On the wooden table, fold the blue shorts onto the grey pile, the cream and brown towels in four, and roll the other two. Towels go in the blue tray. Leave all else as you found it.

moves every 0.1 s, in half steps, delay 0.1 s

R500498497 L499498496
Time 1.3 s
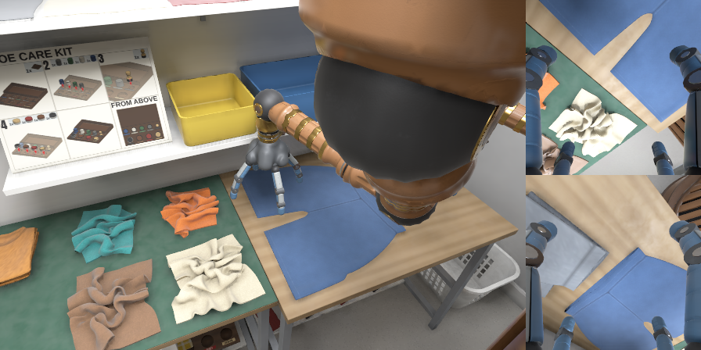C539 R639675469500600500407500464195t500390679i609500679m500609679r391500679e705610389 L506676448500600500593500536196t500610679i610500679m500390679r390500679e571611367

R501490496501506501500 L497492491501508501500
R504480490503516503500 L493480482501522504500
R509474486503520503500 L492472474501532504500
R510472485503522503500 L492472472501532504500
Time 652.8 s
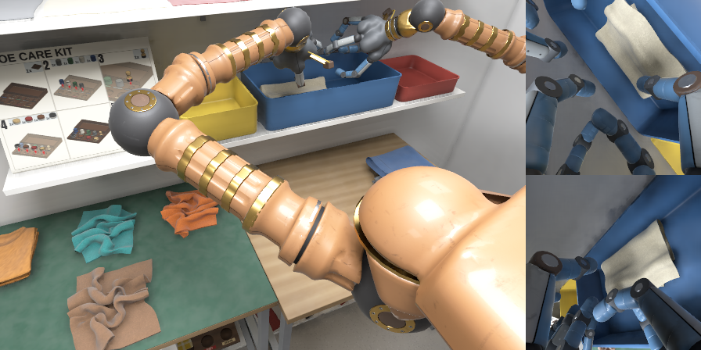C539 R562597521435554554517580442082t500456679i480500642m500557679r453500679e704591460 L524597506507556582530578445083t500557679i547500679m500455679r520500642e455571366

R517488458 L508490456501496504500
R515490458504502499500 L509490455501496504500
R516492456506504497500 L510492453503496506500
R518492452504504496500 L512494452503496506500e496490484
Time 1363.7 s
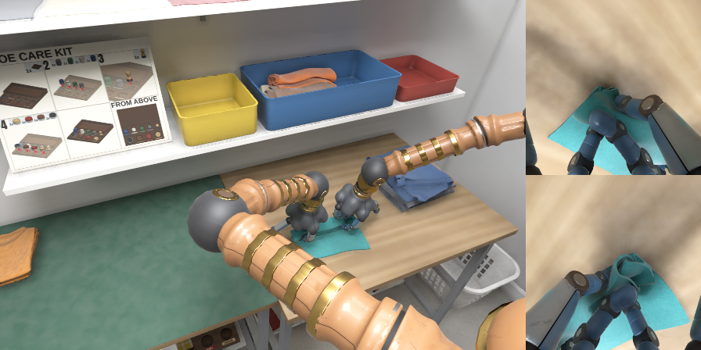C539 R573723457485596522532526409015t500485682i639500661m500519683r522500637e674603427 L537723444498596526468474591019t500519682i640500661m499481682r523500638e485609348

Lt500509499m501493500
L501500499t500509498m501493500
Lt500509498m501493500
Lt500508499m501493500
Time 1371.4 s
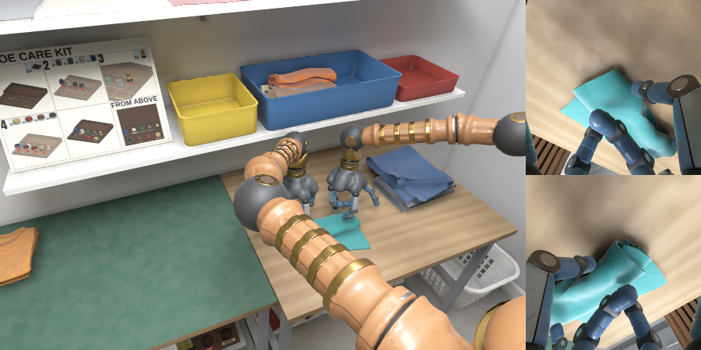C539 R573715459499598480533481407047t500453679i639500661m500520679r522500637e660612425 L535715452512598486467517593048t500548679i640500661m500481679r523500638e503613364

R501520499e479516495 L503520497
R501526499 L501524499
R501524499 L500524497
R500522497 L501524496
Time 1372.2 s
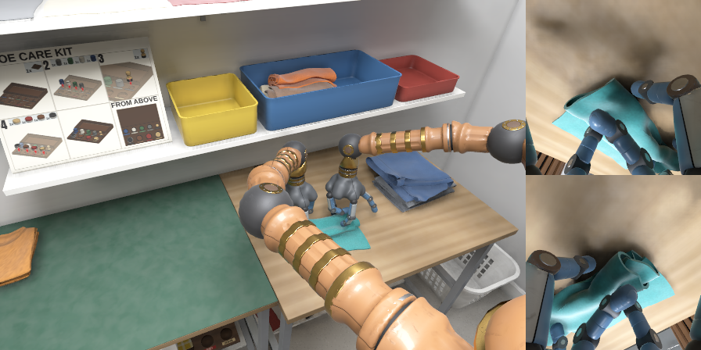C539 R573723459499598479533481408046t500453679i639500661m499519678r522500637e658617424 L535723452512598486468517593048t500548679i640500661m500481679r523500638e505619364

R501502499
hold
L501504499
L503506497
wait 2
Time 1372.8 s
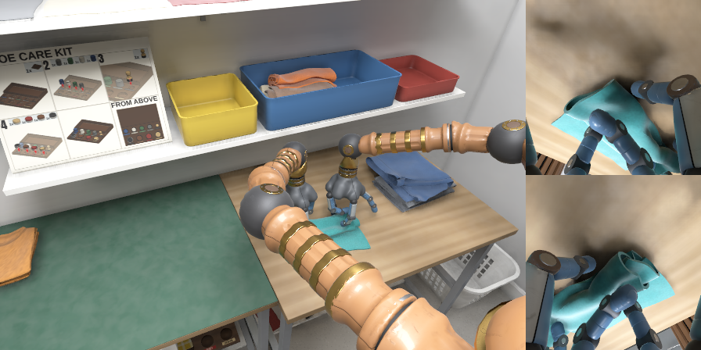C539 R573723459499598479533481407046t500453679i639500661m499519678r522500637e658617424 L535724452512598486467517593047t500548679i640500661m500481678r523500638e506620365

Lt500487501
Lt500491503
Lt500489502
Lt500486499
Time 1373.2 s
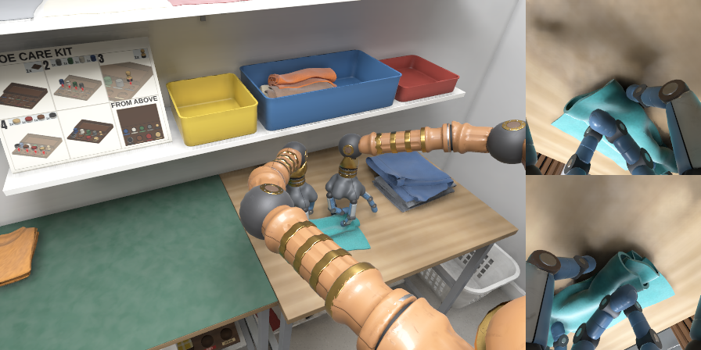C539 R573723459499598479533481407046t500453679i639500661m499519678r522500637e658617424 L535724452512598486468517593038t500538681i640500661m500481678r523500638e506620365

hold
hold
hold
hold
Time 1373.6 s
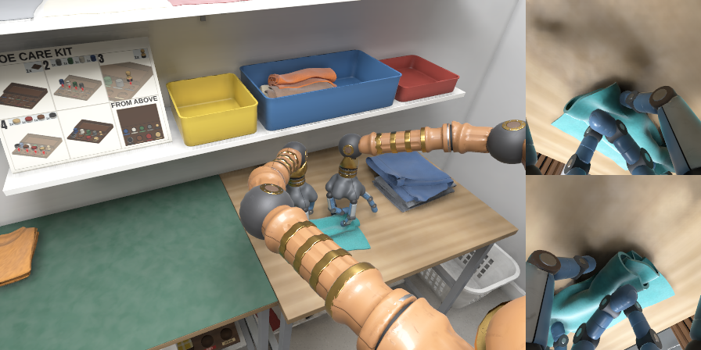C539 R573723459500598479533481407046t500453679i639500661m499519678r522500637e658617424 L535724452512598486468517593025t500525679i640500661m500481678r523500638e506620365

hold
Rt500510502
hold
Rt500512501
Rt500515498
hold
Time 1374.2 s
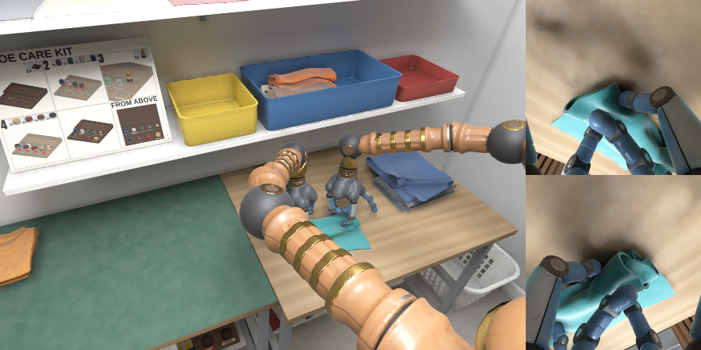C539 R573723459499598479533481407036t500463681i639500661m499519678r522500637e658617424 L535724452512598486468517593025t500525679i640500661m500481678r523500638e506620365

hold
hold
hold
hold
Lt500489500m500507500
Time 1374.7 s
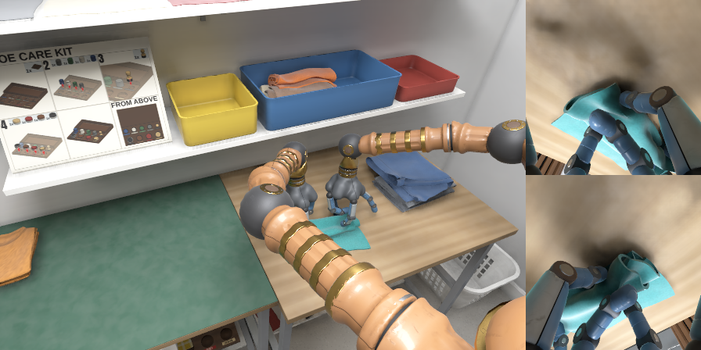C539 R572723459499598479533481407025t500475679i639500661m499519678r522500637e658617424 L535724452512598486468517593025t500525679i640500661m500481678r523500638e506620365

hold
Lt500488499
L500502497t500485495m500507499
Lm500507499
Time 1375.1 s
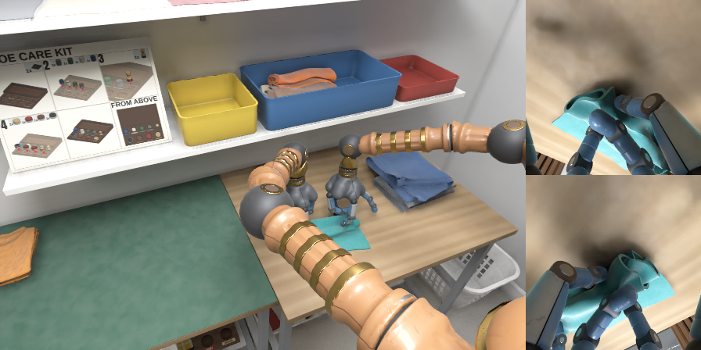C539 R573723459499598479533481407025t500475679i639500661m499519678r522500637e658617424 L535724452512598486468517593012t500515680i640500661m500483680r523500638e506620365

hold
hold
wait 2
Rt500511500m501493499
hold
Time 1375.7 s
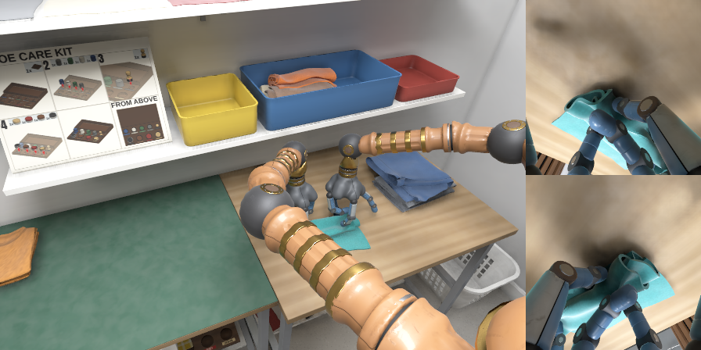C539 R573723459499598479533481407025t500475679i639500661m499519678r522500637e658617424 L535724452512598486467518593009t500511680i640500661m500483682r523500638e506620365

Rt500511499m501493499
Rt500515495m501493499
Rm501493499
Rm501493499
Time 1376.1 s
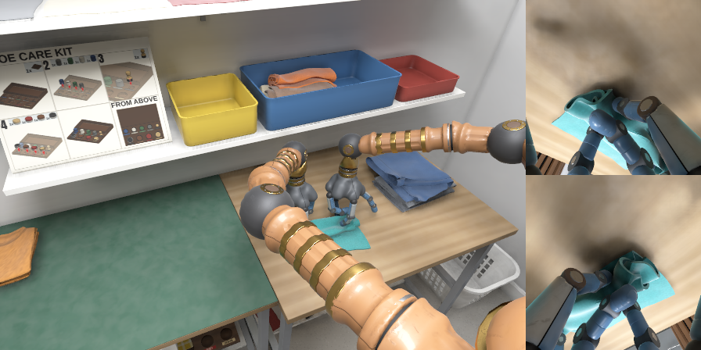C539 R572723459499598479533481407012t500485680i639500661m499517680r522500637e658617424 L535724452512598486467518593009t500511680i640500661m500484682r523500638e506620365

hold
hold
hold
R503498497507500502500 L501496496506500503500
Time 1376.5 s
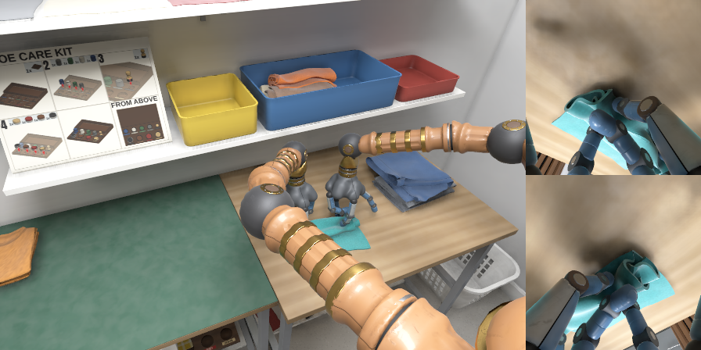C539 R572723459499598479533481407010t500488680i639500661m499517682r522500637e658617424 L535724452512598486467518593009t500511680i640500661m500484682r523500638e506620365

R506490494516500504500 L503488494513500504500
R506486492517500506500 L503484492516500504500e470478484
R504484493517500506500e523470506 L503482492516500504500
R504484493517500506500 L503480494516500504500
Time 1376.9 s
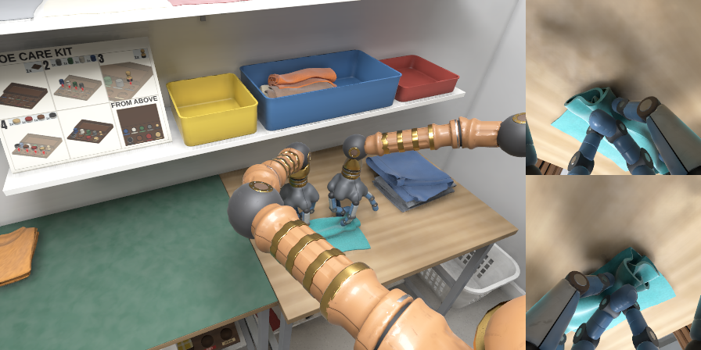C539 R573721458496599489533491406009t500489679i639500661m499518682r522500637e663613426 L535721451509599494467509594008t500510679i640500661m500483682r523500638e500616361

R504482493517500506500 L503480492516500504500
R504484490517500506500 L504480487517500506500
R504482487518500507500 L506482483520500506500
R506482483520500509500 L506482483521500507500
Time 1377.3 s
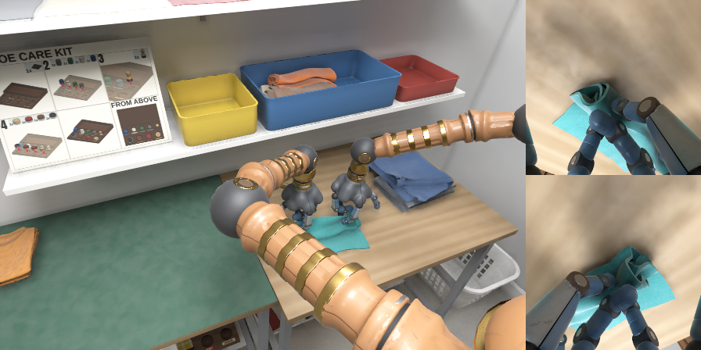C539 R573718457492600502533505406008t500490678i639500661m499518682r522500637e669605427 L536717450505600507467495594008t500510679i640500661m500483682r523500638e493610357

R507482485521500507500 L507484482520500506500e478474480
R507482485520500506500 L507482482520500506500
R506484486517500506500e507472499 L504484482517500506500
R503490492510500504500 L506490489511500503500
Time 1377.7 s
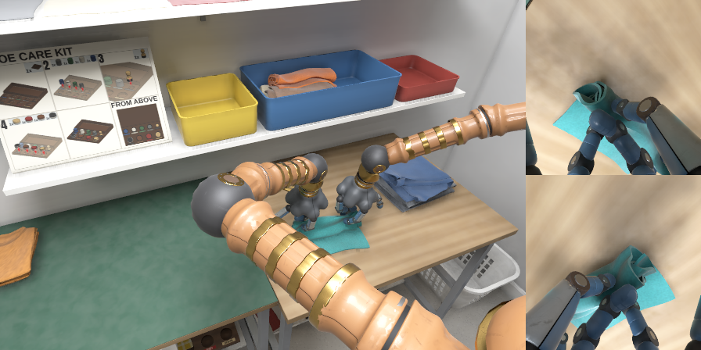C539 R574714455487598518532521408007t500490678i639500661m499518682r522500637e675597427 L537714447499598522468479592007t500510679i640500661m500483682r523500638e487602351

R501496496
hold
L501500499
hold
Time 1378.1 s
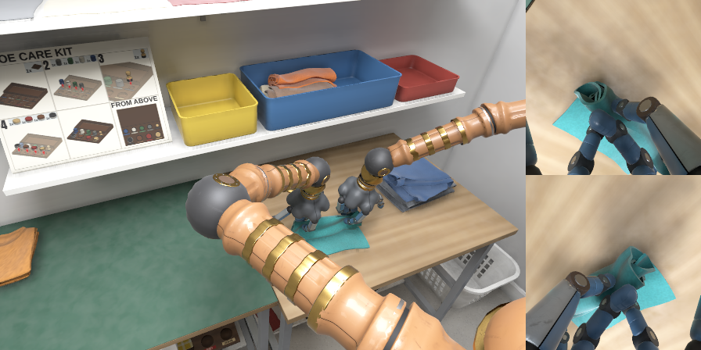C539 R574713454485597520532524408007t500490678i639500661m499518682r522500637e675594427 L537713446499597525468476592007t500510679i640500661m500483682r523500638e485601349

R501498496503500500500
R503496492508500503500 L502494490507500504500
R506494486514500506500 L506492483514500506500
R507492482518500507500 L507492479520500506500
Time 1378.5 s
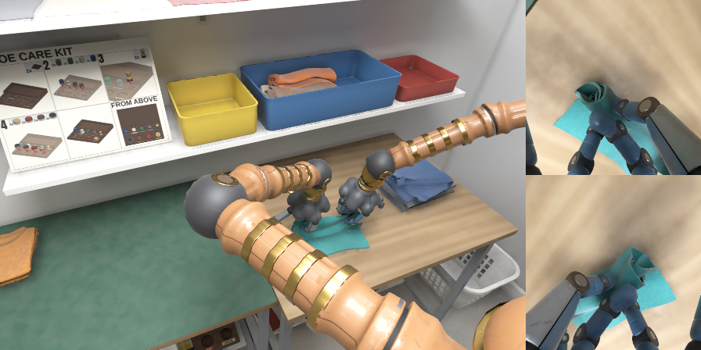C539 R575713454484596524532528409007t500490678i639500661m499517682r522500637e676593427 L537713445497596529468472591007t500510679i640500661m500483682r523500638e485600348

R506492480520500506500 L507494479520500506500
R507492482520500506500 L507494479518500507500e490498490
R509494483520500506500 L507494479518500507500
R507500482517500506500 L507500479517500506500
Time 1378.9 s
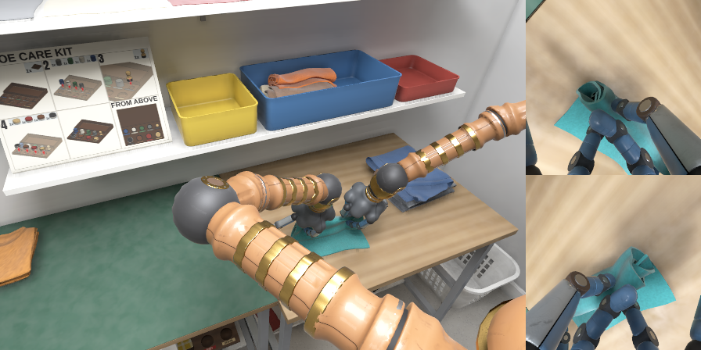C539 R576711450479590538530543415007t500490678i639500661m499517682r522500637e678591427 L538711441492590542470458585007t500509679i640500661m500483682r523500638e481598344

R507508479516500504500 L509508477516500504500
R509506480517500506500 L507506479517500506500
R509506480517500506500 L509506477517500506500
R507506479516500504500 L510506479517500506500
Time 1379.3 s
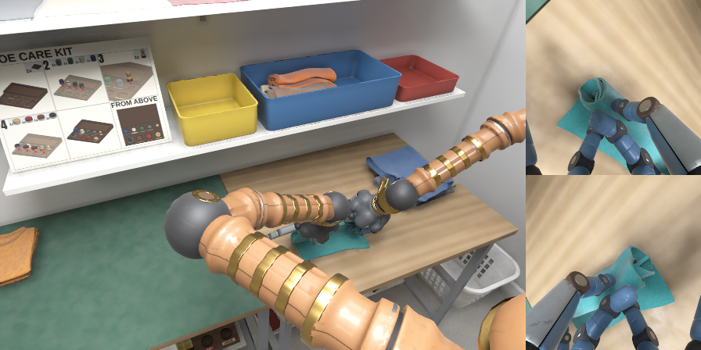C539 R577712447476584549528554421007t500490678i639500661m499517682r522500637e680594427 L540712437489584553472446579007t500509679i640500661m500483682r523500638e478603340

R506506477514500506500 L509506477514500506500e493530490
R507508482514500506500e497528500 L507508479513500504500e494528491
R509510483513500504500 L507510482513500504500e494528491
R506510483511500503500 L506510483511500503500
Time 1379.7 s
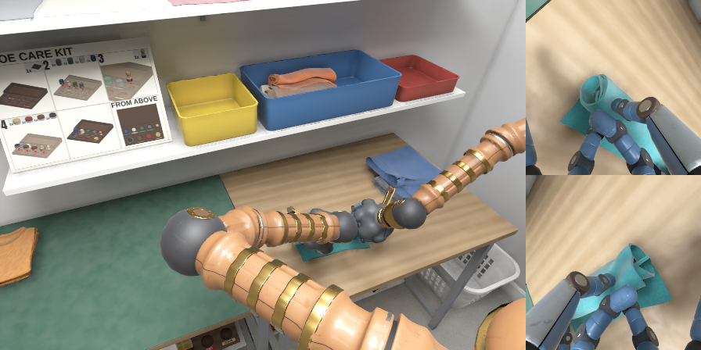C539 R578714443472577557526563427007t500490678i639500661m499517682r522500637e680600427 L541714433486577562474437573007t500509679i640500661m500483682r523500638e476610337

R506514483510500504500 L507514482510500504500
R506512483510500504500 L506512483510500504500
R507512485511500503500 L509510483510500504500
R503506489 L504506487
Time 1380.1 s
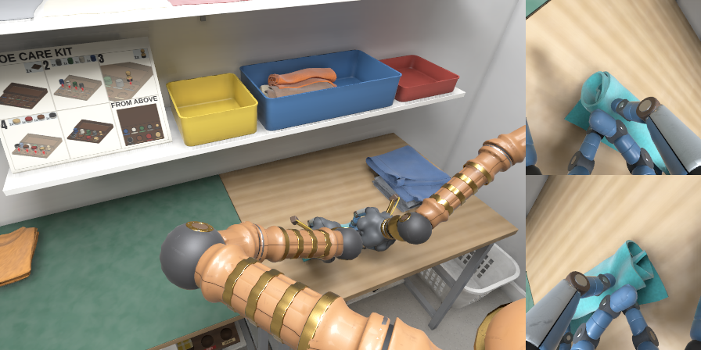C539 R580717440470572563524569432007t500490678i639500661m499517682r522500637e680606427 L543716430484572567476431568007t500509679i640500661m500483682r523500638e475616335

R501500496 L503502494503498500500
hold
hold
hold
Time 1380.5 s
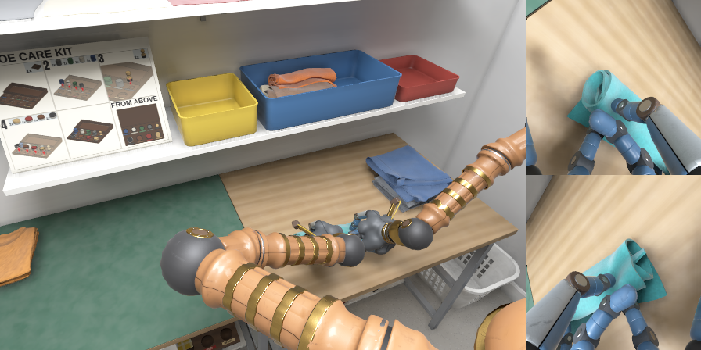C539 R580717439470571564524571433007t500490678i639500661m499517682r522500637e679608427 L543717429483571569476429567007t500509678i640500661m500483682r523500638e475619334

hold
hold
R503498497
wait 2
R503502494504500501500 L503502494503500500500
R506506489506500503500 L504506490506500503500
R506508486506500503500 L504508487506500503500
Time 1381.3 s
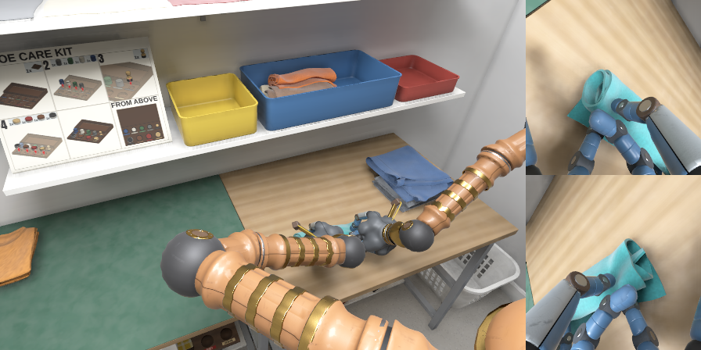C539 R580718438469569565523572435007t500490678i639500661m499517682r522500637e679609427 L543718428483570570476429566007t500509678i640500661m500483682r523500638e475619334

R506508486506500503500 L506508486507500502500
R504508487507500502500 L506510486507500502500
R504508487507500502500 L506510486506500503500
R506512486 L504510484506500503500
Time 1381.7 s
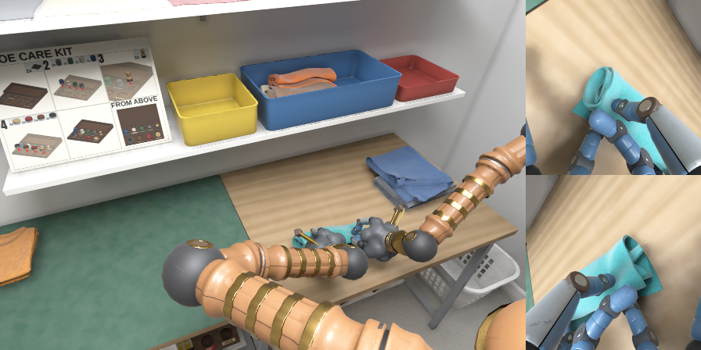C539 R581720436468566568522575438007t500490678i639500661m499517682r522500637e679613427 L544720426482566573478425562007t500509678i640500661m500483682r523500638e475624333

R507512485504500501500 L504512484504500501500
R504506490 L504508490
hold
hold
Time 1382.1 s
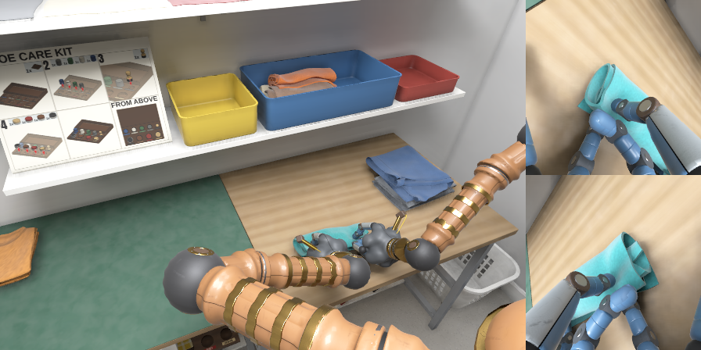C539 R582722434468564570522577440007t500490678i639500661m499517682r522500637e678616426 L545722423481564574478424561007t500509678i640500661m500483682r523500638e475628331

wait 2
Lt500508500m500495500
Lt500509500
Lt500509500
Lt500509499m500501498
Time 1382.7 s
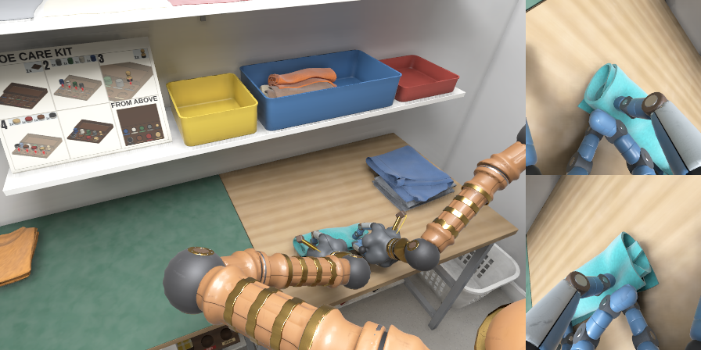C539 R582722434468564570522577440007t500490678i639500661m499517682r522500637e678617426 L545722423481564574478424561017t500516678i640500661m500480682r523500638e475628331

Lt500509499m500503497
Lt500509498m500503497
Lt500511499
Lt500513501
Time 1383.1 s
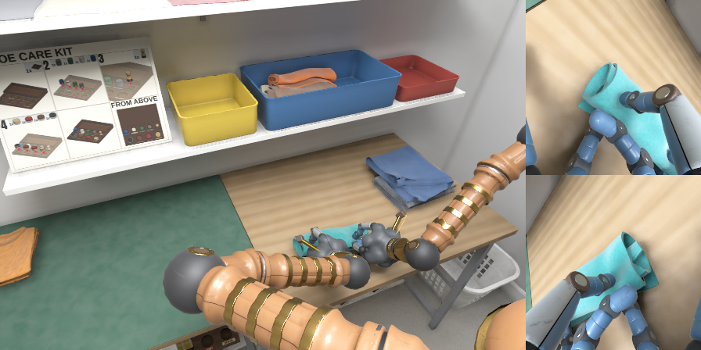C539 R582722434468564570522577440007t500490678i639500661m499517682r522500637e678617426 L545722423481564574478424561025t500527676i640500661m500482679r523500638e475628331

Lt500516502
Lt500518502
Lt500517501
hold
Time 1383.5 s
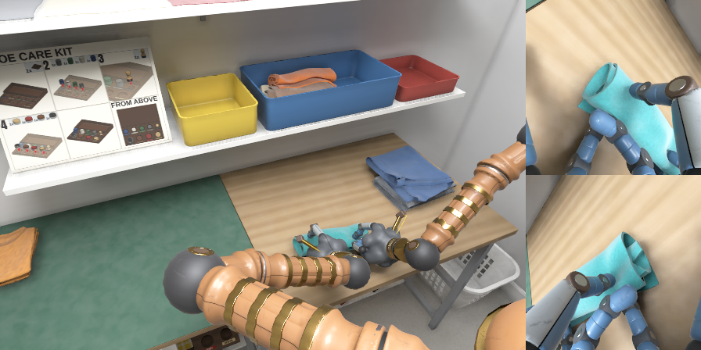C539 R582722434468564570522577440007t500490678i639500661m499517682r522500637e678617426 L545722423481564574478424561045t500547678i640500661m500482679r523500638e475628331

Rt500492500m501505500
Rt500491500 Lt500501500
Rt500491499m501503499
Rt500491499m500498498
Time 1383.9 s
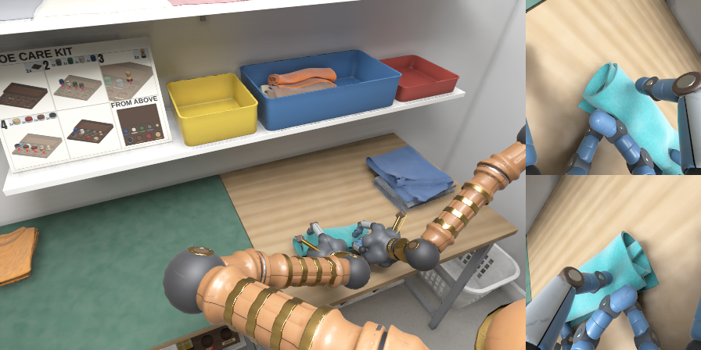C539 R582722434468564570522577440018t500483678i639500661m500521682r522500637e678617426 L545722423481564574478424561053t500555679i640500661m500482679r523500638e475628331

Rt500491498m500496497
Rt500491498
Rt500488500
Rt500484502
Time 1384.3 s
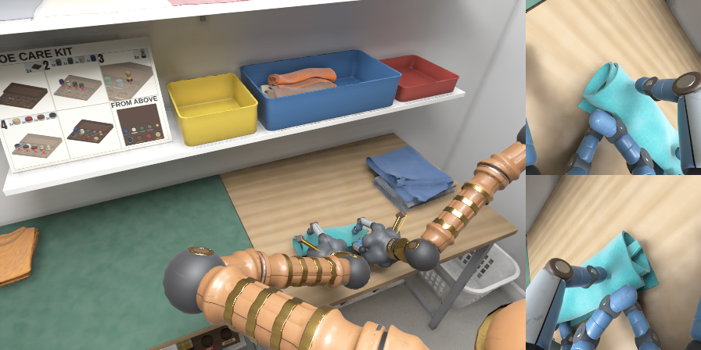C539 R582722434468564570522577440025t500473676i639500661m500518679r522500637e678617426 L545722423481564574478424561053t500555679i640500661m500482679r523500638e475628331

Rt500482503
Rt500482502
Rt500486501
hold
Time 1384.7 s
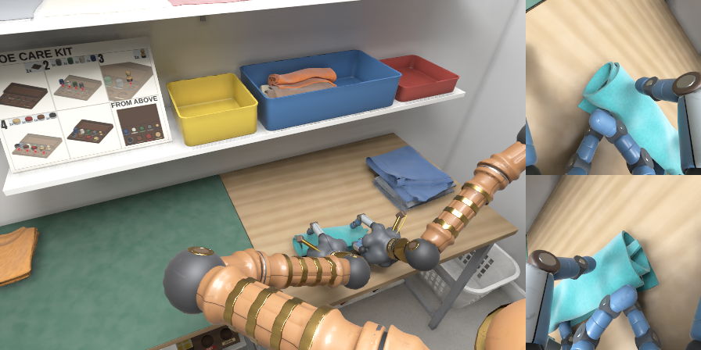C539 R582722434468564570522577440047t500451679i639500661m500517679r522500637e678617426 L545722423481564574478424561053t500555679i640500661m500482679r523500638e475628331

hold
R506498486497500500500 L506498486
R510498473 L509496475497500500500
R512496469496500499500 L510496470496500499500
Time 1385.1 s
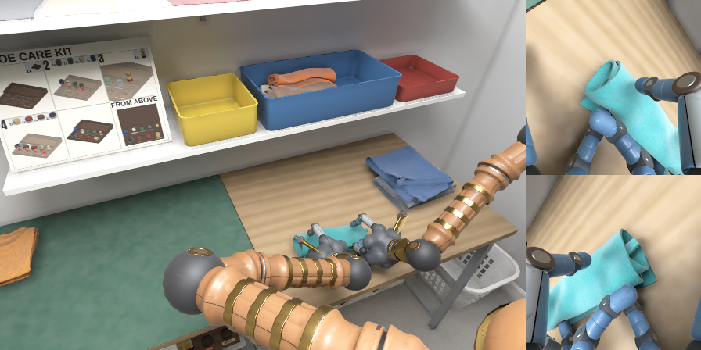C539 R582722432468565569522576439052t500445679i639500661m500517679r522500637e678617426 L545722422481565574478424561053t500555679i640500661m500482679r523500638e475628331

R509494472494500497500 L512494472494500497500
R504486484486502494500 L509488483484500496500
R501478496477502491500e508446506 L504478496476500493500
R501474501472500491500 L501474501472500491500
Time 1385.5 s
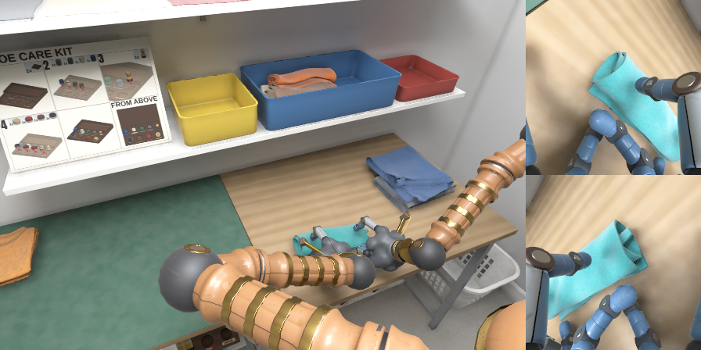C539 R584720427471571564524570433052t500445679i639500661m500517679r522500637e679615427 L547720417483571568476430568053t500555679i640500661m500482679r523500638e474625331

R500474503472500491500 L500474503470500490500
R498476513470500490500 L497474511470500490500
R494476523470498490500 L493474521470502490500
R493476527470498490500 L493476527470502490500
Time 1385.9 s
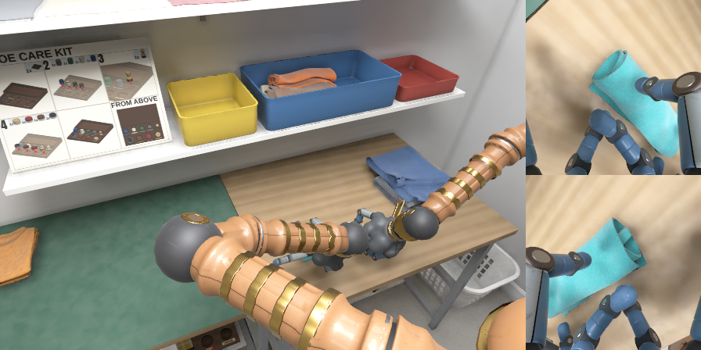C539 R583715429477585547528552419052t500445679i639500661m500517679r522500637e682601427 L546715418489585551472448581053t500555679i640500661m500482679r523500638e474610335

R491476528470500490500 L493476527470500490500
R491476528470500490500 L493474527470500490500
R491476528470500490500 L493476527470500490500
R493476527472500491500 L491476528472500491500
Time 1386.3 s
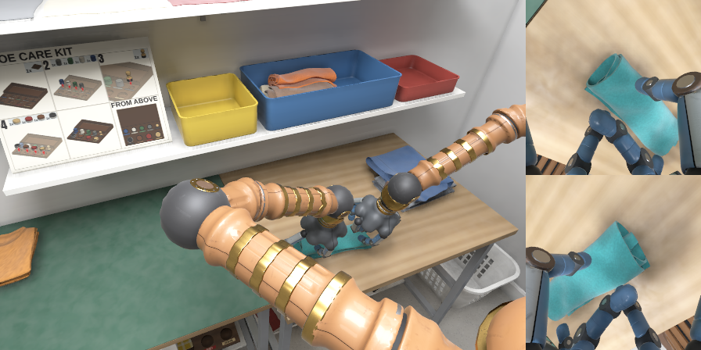C539 R582711434484595526532530410052t500445679i639500661m500517679r522500637e681590427 L544711424496595530469470590053t500555679i640500661m500482679r523500638e478596340

R491478523473500493500 L493478524473500490500
R494486514482500496500e489502500 L497486514485500493500
Re492502500
hold
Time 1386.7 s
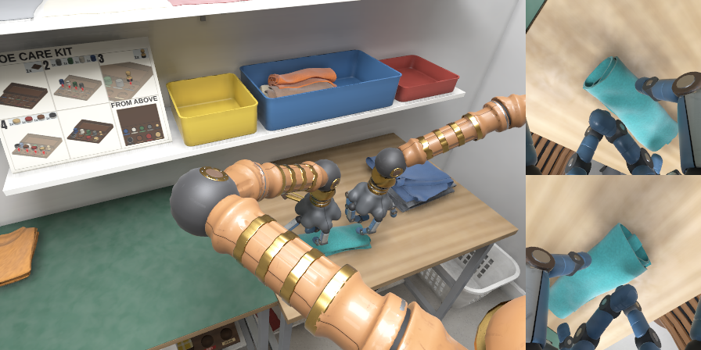C539 R580708438488599511533514407052t500445679i639500661m500517679r522500637e680588426 L543708428502599516467486593053t500555679i640500661m500482679r523500638e481594344

hold
Lt500505500m500493500
hold
Lm500493500
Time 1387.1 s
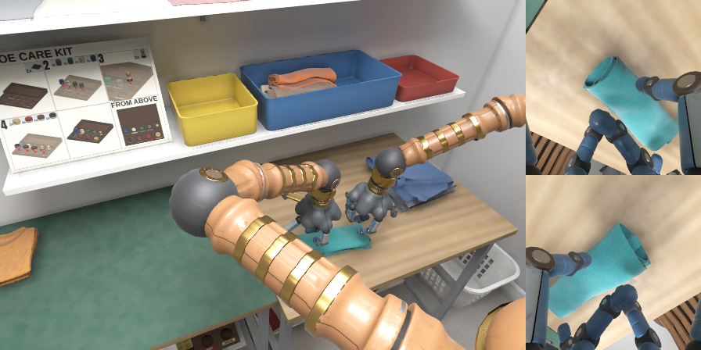C539 R580708438488599511533514407052t500445679i639500661m500517679r522500637e680588426 L543708427502599516467486593058t500557679i640500661m500480678r523500638e481594344

Lm500493500
Lm500493500
Lm500493499
Lm500493499
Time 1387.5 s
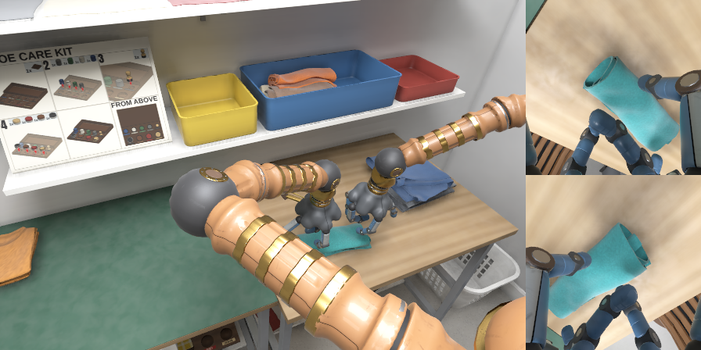C539 R580708438488599511533514407052t500445679i639500661m500517679r522500637e680588426 L543708428502599516467486593069t500560679i640500661m500471678r523500638e481594344

Lm500493499
Lm500492500
Lm500490501
Lm500490501
